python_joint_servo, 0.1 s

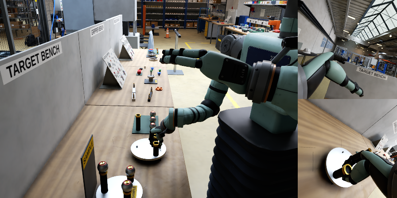R joints 9 6 -27 101 24 -137 139, 383 -194 82, 1 1 -100, 39 -92 0, 15, tips 4 25 103, 21 51 105, 5 53 105. L joints 28 65 1 110 114 -39 53, 483 242 568, 19 -96 -23, -92 -10 -37, 81, tips 13 10 103, 18 -89 104, 3 -89 105. Torso joints 458. Base. Camera 677 619 672, -28 -88 -39, -96 29 2
right.servo_j([0.165, 0.110, -0.471, 1.767, 0.417, -2.396, 2.430])
right.gripper.move(0.015)
right.move_thumb(0.004, 0.025, 0.103)
right.move_index(0.021, 0.051, 0.105)
right.move_middle(0.005, 0.053, 0.105)
left.servo_j([0.490, 1.131, 0.014, 1.926, 1.984, -0.680, 0.929])
left.gripper.move(0.081)
left.move_thumb(0.013, 0.010, 0.103)
left.move_index(0.018, -0.089, 0.104)
left.move_middle(0.003, -0.089, 0.105)
torso.move(0.458)
base.move(0.000, 0.000, 0.000)

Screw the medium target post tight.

right.servo_j([0.171, 0.096, -0.460, 1.759, 0.416, -2.415, 2.429])
right.gripper.move(0.000)
right.move_thumb(0.024, 0.056, 0.088)
right.move_index(0.017, 0.035, 0.098)
right.move_middle(0.005, 0.039, 0.098)
left.servo_j([0.492, 1.129, 0.013, 1.923, 1.985, -0.682, 0.926])
base.move(0.000, 0.000, 0.001)
